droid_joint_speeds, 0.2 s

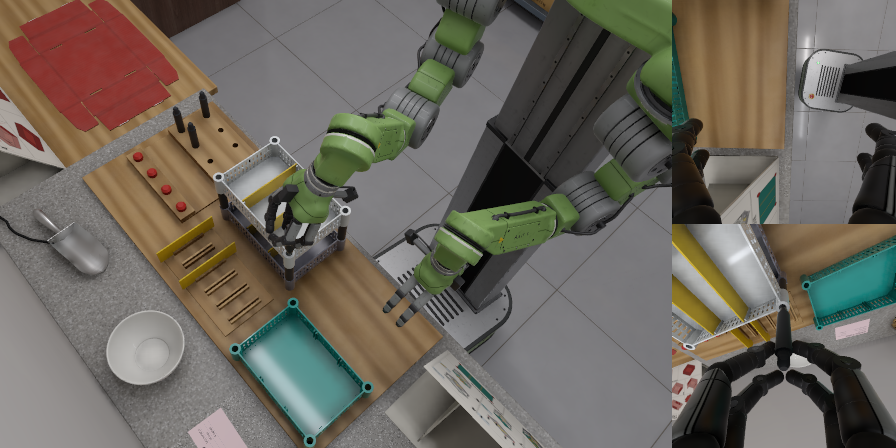R joints -22 3 65 66 105 145 61, 583 -72 278, 43 -13 -89, 29 96 0, 15, tips 18 -15 147, 18 15 147, -18 9 145, -18 -8 144. L joints -10 -52 89 76 62 -146 77, 370 129 132, 1 -7 -100, -99 -12 0, 126, tips 18 91 134, 18 -92 135, -18 -91 135, -18 92 135. Torso joints 838. Base. Camera 822 337 1184, -32 -36 -88, -82 57 6

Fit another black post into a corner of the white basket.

[-0.01, 0.01, -0.02, 0.00, 0.01, -0.01, 0.02, 1.00, 0.000, 0.000, 0.000, 0.000, 0.000, 0.000, 0.000, 0.000, 0.000, 0.000, 0.000, 0.000, 0.00, 0.00, 0.00, 0.00, 0.00, 0.00, 0.00, 0.00, 0.000, 0.000, 0.000, 0.000, 0.000, 0.000, 0.000, 0.000, 0.000, 0.000, 0.000, 0.000, 0.000, 0.000, 0.000, 0.00]
